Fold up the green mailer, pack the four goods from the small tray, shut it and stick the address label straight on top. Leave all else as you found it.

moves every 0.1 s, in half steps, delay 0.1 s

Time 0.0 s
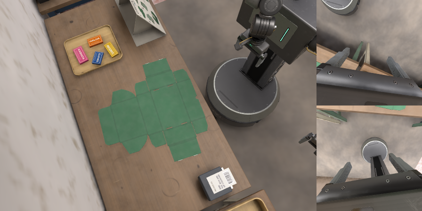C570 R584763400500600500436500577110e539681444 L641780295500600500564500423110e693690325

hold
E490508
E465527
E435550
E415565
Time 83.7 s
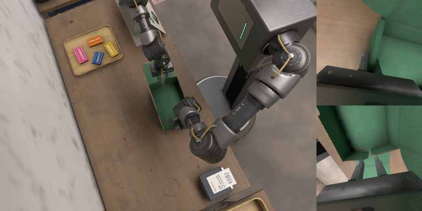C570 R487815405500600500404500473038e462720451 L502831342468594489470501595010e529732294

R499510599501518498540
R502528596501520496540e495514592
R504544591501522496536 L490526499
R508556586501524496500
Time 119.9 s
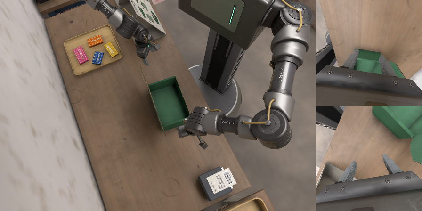C570 R469807430516599494464500407076e410710462 L515797324488599511405491469061e573696299

R389500518502528506500
R387500515504528505500
R385500514504528505500
R388500514504528505500e501474547
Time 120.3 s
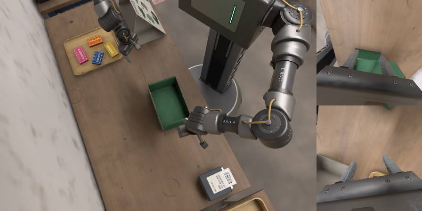C570 R446807434512599494448501415076e409705481 L515797324487599510405491469061e573696299

R390500516502528506500
R387500515502528506500 L501500502
R387500515502528506500
R387500515503528503500
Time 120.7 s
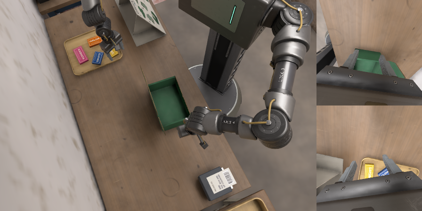C570 R424807437508599494432501427076e409701489 L515797324487599510405491469061e573696299

R388504520503526503500
R389508524504524505500
R393512529505520506500e497500484
R394514533505516506500
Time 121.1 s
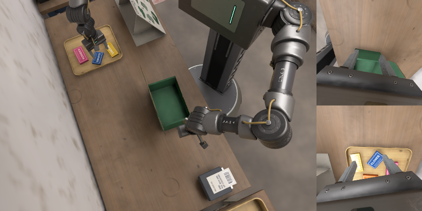C570 R401808441505600495420501440076e410701491 L515797324487599510405491469061e573696299

R394518536504512505500
R396522539505510503500
R398522540505510503500
R403522538504510505500
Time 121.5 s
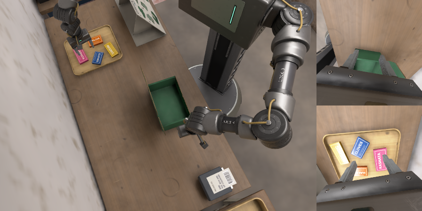C570 R379812448502600498414501448076e409703486 L515797324487599510405491469061e573696299

R439514524
R475504508503502503500
R498500501
hold
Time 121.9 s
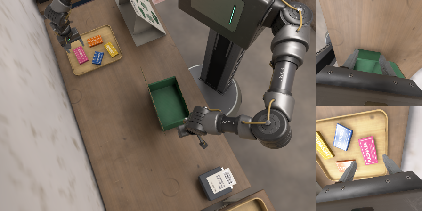C570 R366815453501600500412500452076e409708479 L514797324487599510405491469061e573696299

hold
hold
hold
R500502497
